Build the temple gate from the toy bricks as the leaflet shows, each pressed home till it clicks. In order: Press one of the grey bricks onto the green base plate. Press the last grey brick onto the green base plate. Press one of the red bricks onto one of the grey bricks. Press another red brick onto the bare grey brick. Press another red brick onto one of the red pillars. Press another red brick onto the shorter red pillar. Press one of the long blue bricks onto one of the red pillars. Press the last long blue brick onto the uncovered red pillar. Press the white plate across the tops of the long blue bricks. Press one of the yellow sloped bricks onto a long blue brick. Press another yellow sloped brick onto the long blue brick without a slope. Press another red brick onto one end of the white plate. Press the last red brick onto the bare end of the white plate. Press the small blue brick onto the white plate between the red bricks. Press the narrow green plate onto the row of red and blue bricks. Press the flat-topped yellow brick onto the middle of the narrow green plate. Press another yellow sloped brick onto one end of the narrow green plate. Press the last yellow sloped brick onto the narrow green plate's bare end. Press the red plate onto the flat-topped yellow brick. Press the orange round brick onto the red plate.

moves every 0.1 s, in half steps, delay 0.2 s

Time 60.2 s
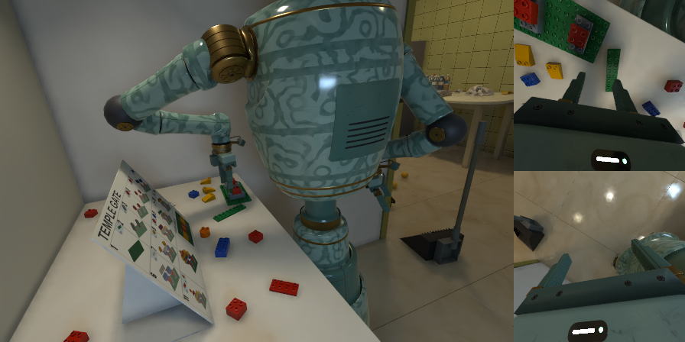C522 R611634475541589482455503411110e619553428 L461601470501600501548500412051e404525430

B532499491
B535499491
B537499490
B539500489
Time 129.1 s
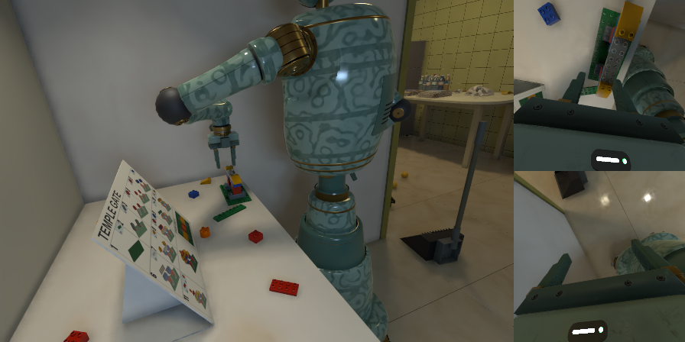C522 R601634548544589506508503400110e632552511 L460591485500600500593500536051e443521413

L520526386499476498500
L524534390499474498500
L528540393500474500500
L531544396498476501500
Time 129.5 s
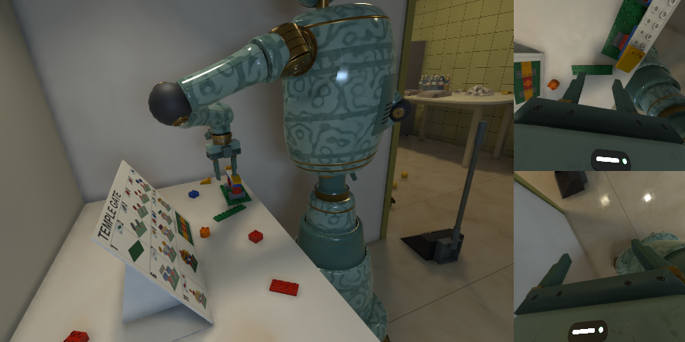C522 R601634548544589506508503400110e632552511 L464595461500600500586500551051e451517391

L537544397498478501500
L543544401500480500500
L550538407500486500500
L556536410500490500500
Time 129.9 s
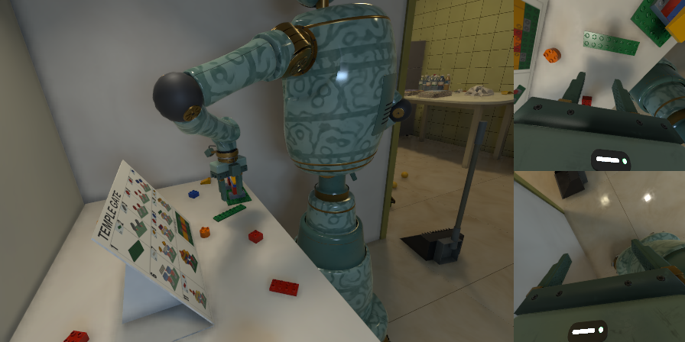C522 R601634548544589506508503400110e632552511 L470604440499600500576501565051e461512377

L557530421
L552524434
L539520457
L526518472
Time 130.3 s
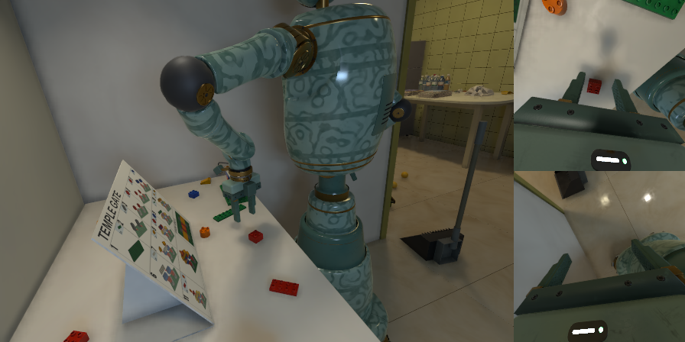C522 R601634548544589506508503400110e632552511 L482611422500600500572500570051e467507370

L513512485
hold
hold
hold
